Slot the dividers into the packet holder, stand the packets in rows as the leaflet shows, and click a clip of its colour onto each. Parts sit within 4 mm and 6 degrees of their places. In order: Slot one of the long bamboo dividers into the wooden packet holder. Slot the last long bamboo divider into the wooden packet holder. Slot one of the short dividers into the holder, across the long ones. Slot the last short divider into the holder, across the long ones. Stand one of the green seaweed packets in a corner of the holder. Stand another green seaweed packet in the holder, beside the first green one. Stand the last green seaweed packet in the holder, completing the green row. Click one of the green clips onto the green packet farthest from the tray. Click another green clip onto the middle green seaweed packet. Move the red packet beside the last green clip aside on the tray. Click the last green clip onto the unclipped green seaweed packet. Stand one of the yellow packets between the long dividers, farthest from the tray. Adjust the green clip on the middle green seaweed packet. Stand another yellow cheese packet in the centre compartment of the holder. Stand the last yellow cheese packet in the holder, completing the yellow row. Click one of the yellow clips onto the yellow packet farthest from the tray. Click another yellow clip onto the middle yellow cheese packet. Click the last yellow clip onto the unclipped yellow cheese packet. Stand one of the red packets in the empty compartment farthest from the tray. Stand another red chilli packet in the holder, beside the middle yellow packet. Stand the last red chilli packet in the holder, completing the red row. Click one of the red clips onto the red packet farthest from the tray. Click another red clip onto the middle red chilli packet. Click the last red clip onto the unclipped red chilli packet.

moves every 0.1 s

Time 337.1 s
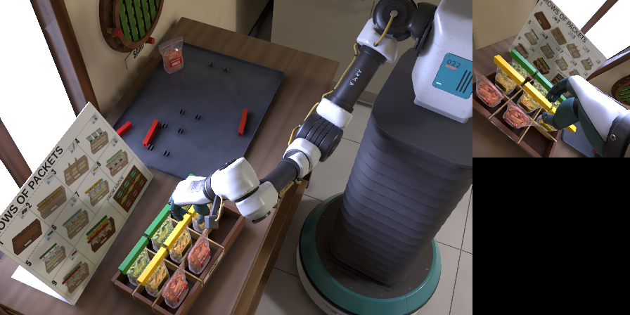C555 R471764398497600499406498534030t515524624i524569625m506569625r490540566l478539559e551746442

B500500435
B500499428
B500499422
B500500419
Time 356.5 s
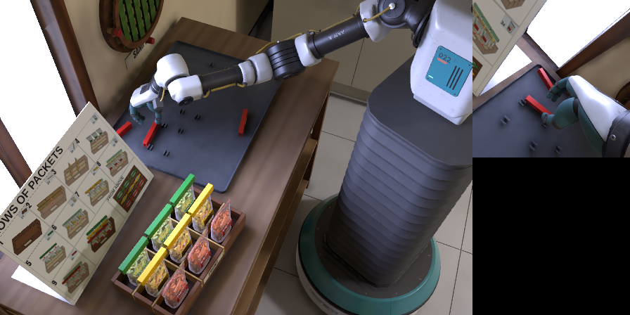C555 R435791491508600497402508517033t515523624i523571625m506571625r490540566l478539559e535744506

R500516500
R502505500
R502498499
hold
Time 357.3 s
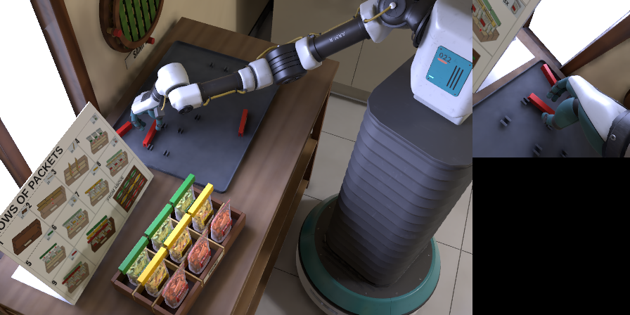C555 R435798490507600499402507517033t515523624i523571625m506571625r490540566l478539559e536745502

R501516500500500501500
R502515500
R502513501
R502507500
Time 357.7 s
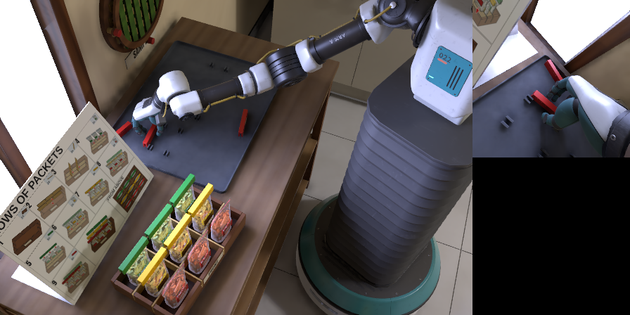C555 R435805490507600499402507517033t515523624i523571625m506571625r490540566l478539559e536745499

hold
hold
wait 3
R502497501
hold
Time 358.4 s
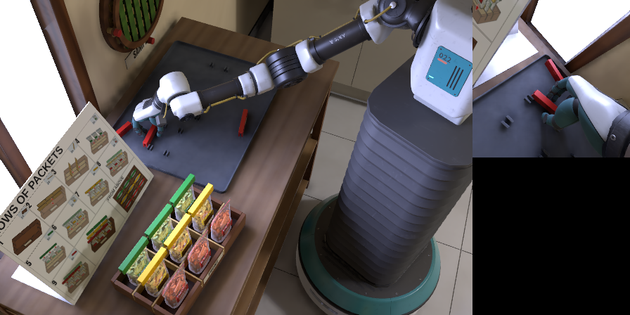C555 R435805490507600499402507517033t515523624i523571625m506571625r490540566l478539559e536745499

hold
hold
Rt501513500i498494500m497494501
Rt502518498i498490498m498488496
Rt502519498i499489498m499488496
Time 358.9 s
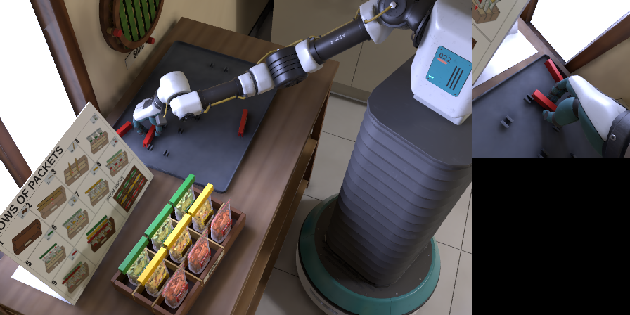C555 R435805490507600499402507517017t516533624i522565625m504565625r490540566l478539559e536745499

Rt502516496i499489497m500488494
Rt502520494i499489497m500489495
Rt502524492i499488496m500489494
Rt502526490m501489493
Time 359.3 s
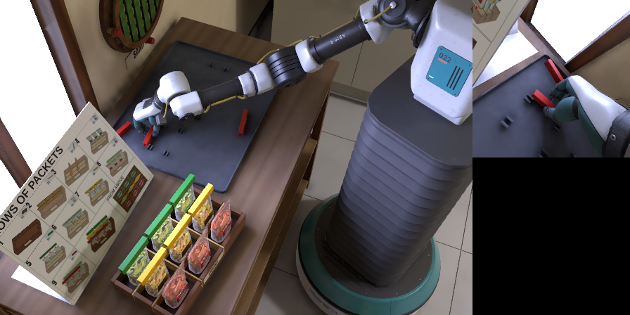C555 R435805490507600499402507517008t517537625i522561624m504559622r490540566l478539559e536745499

Rt501527489
hold
Rm500488494
R502498500
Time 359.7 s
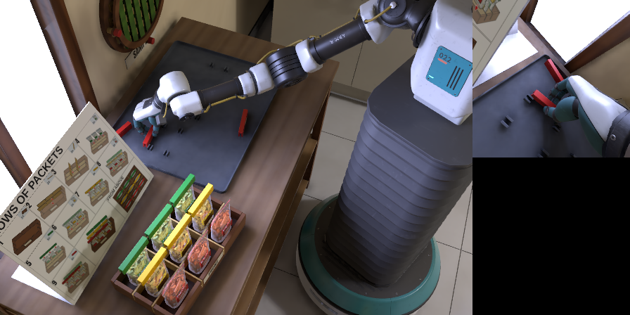C555 R435805491507600498402507517008t517538625i522562624m504559622r490540566l478539559e536745499

hold
hold
R502488500
R502477500
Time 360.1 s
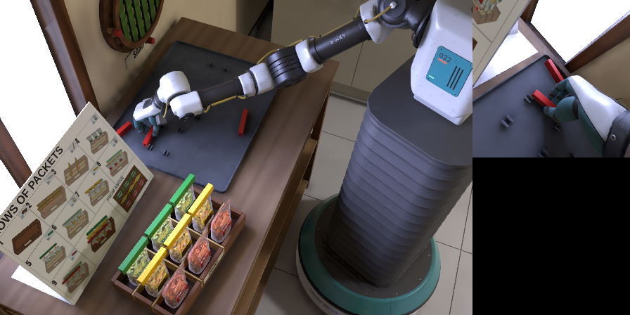C555 R435804490507600498402507517008t516537625i522562624m502559622r490540566l478539559e536745500

R502464501
R502457501
R501449500
R501446500
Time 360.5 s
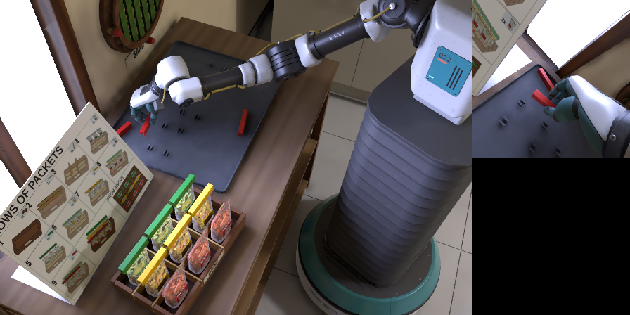C555 R435790491506600499402506517008t516537625i522562624m502559622r490540566l478539559e535744506

R502443500
R502443498500501500500
R504446489500503500500
R507453479500506499500
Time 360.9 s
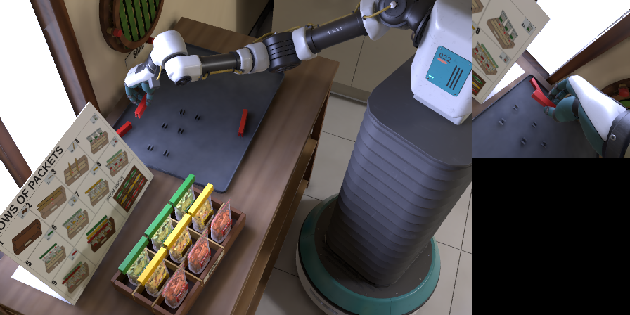C555 R435766489506600499402506519008t516537625i522562624m502559622r490540566l478539559e532739507

R511465465500509498500
R514478454500512498500
R515490448500514498500
R515494447500515499500
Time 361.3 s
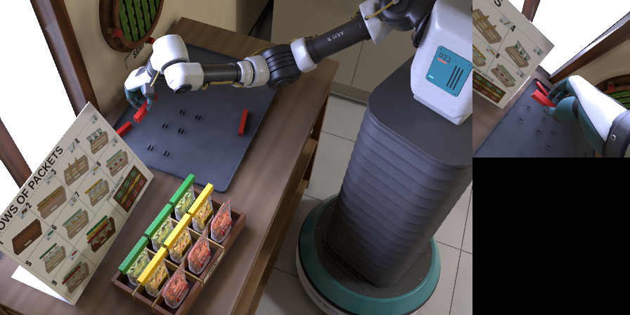C555 R440756473508600497406508534008t516537625i522562624m502559622r490540566l478539559e530737489

R516495447500515499500
R516496448499514499500
R516496447499514499500
R515496448499514499500
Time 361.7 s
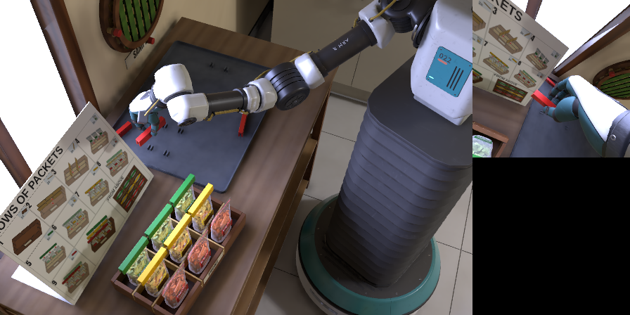C555 R445756451508599494415510552008t516537625i522562624m502559622r490540566l478539559e533733469

R515498451500514499500
R514501457500512499500
R510510472500508499500
R505516486499504500500
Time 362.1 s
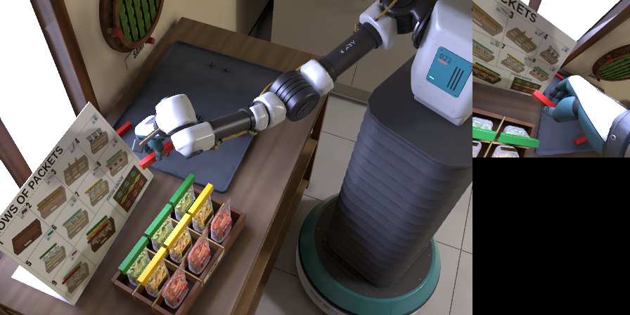C555 R450757434509599493425511565008t516537625i522562624m502559622r490540566l478539559e536725455

R502514497
hold
hold
hold
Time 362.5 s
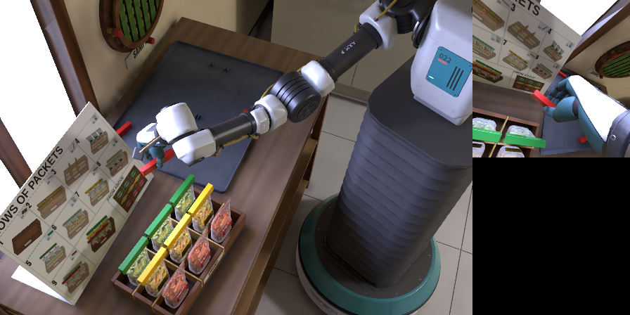C555 R450761433508599492426512566008t516537625i522562624m502559622r490540566l478539559e536725455

hold
R502498500 B502500504
B506502517
B512504534
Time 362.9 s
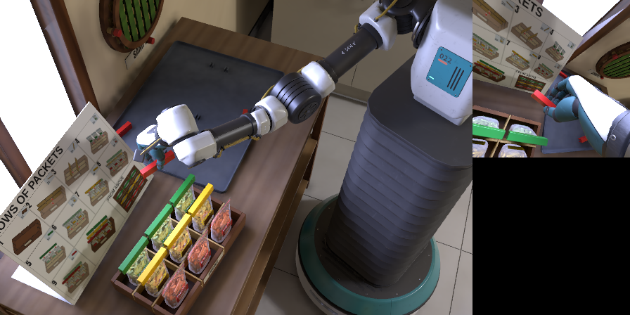C555 R450761431508599492425512566008t516537625i522562624m502559622r490540566l478539559e536725452

B518506551
B522507562
B524508568
B523508565
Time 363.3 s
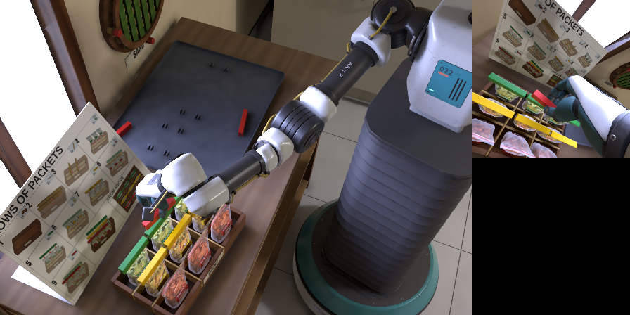C555 R455761390510599494415512551008t516537625i522562624m502559622r490540566l478539559e536725428

B521507557
B516505544
B509503527
hold
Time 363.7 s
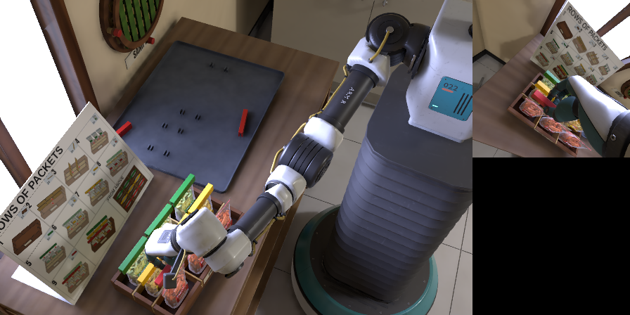C555 R463761362511599495409512540008t516537625i522562624m502559622r490540566l478539559e539726410

hold
hold
hold
hold
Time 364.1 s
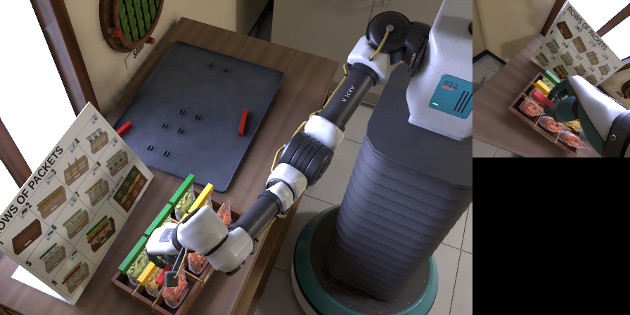C555 R464761362511599495409512540008t516537625i522562624m502559622r490540566l478539559e539726409

hold
hold
hold
hold
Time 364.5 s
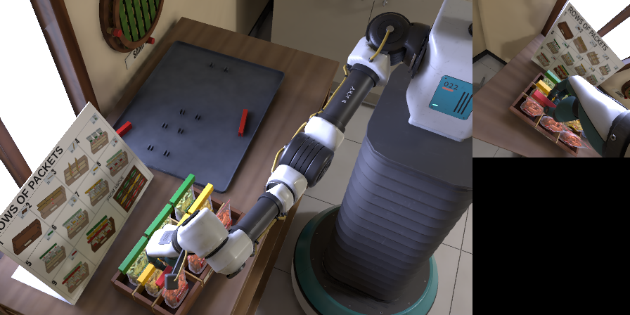C555 R464761361511599495409512540008t516537625i522562624m502559622r490540566l478539559e539725409

R501504501499499500500
R501510500498499499500
R501514500497498499500
R501513501
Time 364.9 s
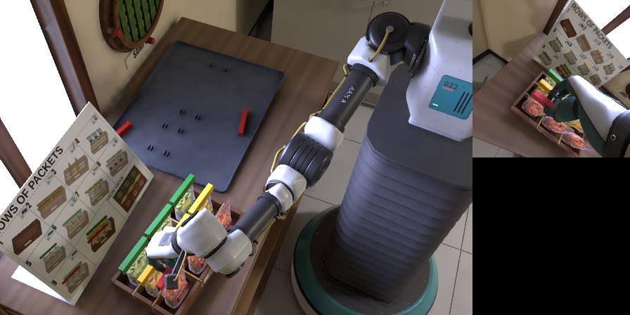C555 R464765361512599493409514538008t516537625i522562624m502559622r490540566l478539559e539727410

R501512501498499500500
R501511501
R502513501
R502515501
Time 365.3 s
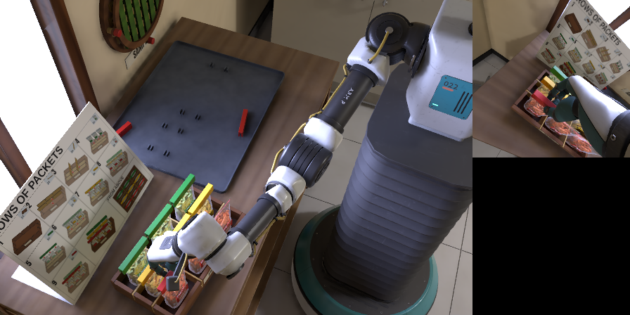C555 R463771362512599491408514537008t516537625i522562624m502559622r490540566l478539559e539730412

R502516500
R502516500
R502512500
hold
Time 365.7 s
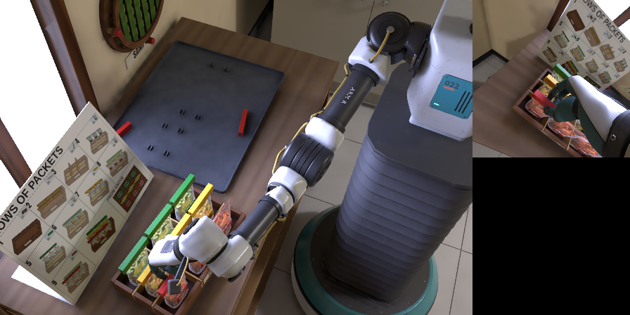C555 R463774361511599490408514537007t517537625i522561624m502558621r490540566l478539559e540730412

hold
hold
R503504502
R503498502
